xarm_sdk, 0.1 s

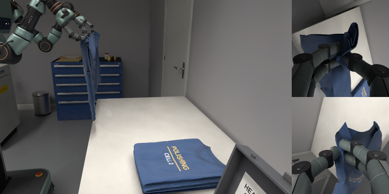R 607 -289 522, 66 0 -75, -69 -39 -61, 0, tips 0 -8 146, 12 6 148, -12 11 145. L 605 278 522, 66 0 -75, 69 -39 60, 0, tips 0 9 145, 12 -5 147, -12 -5 146. Base. Camera 735 -1388 559, 16 94 -31, 99 -16 2
right.set_servo_cartesian([606.6, -288.8, 522.0, -140.9, -14.9, -72.2])
right.set_gripper_position(0)
right.move_thumb(0.0, -8.4, 146.0)
right.move_index(11.5, 5.9, 148.2)
right.move_middle(-11.5, 11.4, 145.3)
left.set_servo_cartesian([605.4, 277.9, 521.8, 141.3, -15.0, 72.3])
left.set_gripper_position(0)
left.move_thumb(0.0, 8.7, 145.5)
left.move_index(11.5, -5.2, 146.9)
left.move_middle(-11.5, -4.8, 146.3)
base.move(0.0, 0.0, 0.0)

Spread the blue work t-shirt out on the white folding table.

right.set_servo_cartesian([612.6, -289.5, 536.0, -139.2, -15.8, -72.4])
right.move_thumb(0.0, 20.6, 127.7)
right.move_index(11.5, -21.1, 133.5)
right.move_middle(-11.5, -7.1, 136.9)
left.set_servo_cartesian([611.7, 278.3, 537.0, 138.9, -15.8, 72.5])
left.move_thumb(0.0, -19.8, 127.7)
left.move_index(11.5, 18.1, 134.0)
left.move_middle(-11.5, 16.6, 134.3)
